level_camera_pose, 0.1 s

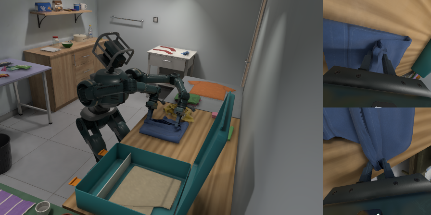R -17 828 1476, -16 89 -43, -31 -46 -83, 30. L 180 822 1395, -17 86 -47, -30 -50 -81, 30. Base. Camera 1646, 4 45 89, 100 -9 0
R496707619484589457469454417030 L545706599483586453470450419030 B500500500

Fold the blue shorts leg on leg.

R497706621487592462468460414030 L546705601485589458468455416030
